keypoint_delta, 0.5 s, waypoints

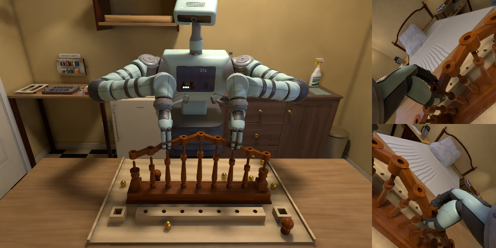R -60 378 651, 0 100 0, 1 0 -100, 21, tips 13 20 104, 21 54 106, 6 55 105. L 164 378 653, 0 100 0, -1 0 100, 21, tips 13 -20 104, 20 -54 105, 5 -55 105. Base. Camera 611, 0 42 91, 100 -1 0

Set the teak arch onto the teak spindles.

R500517502502501482502501512t502515497i498491497m499495499 L500516502502501484501500514t501487496i499507498m499506497 B500500500
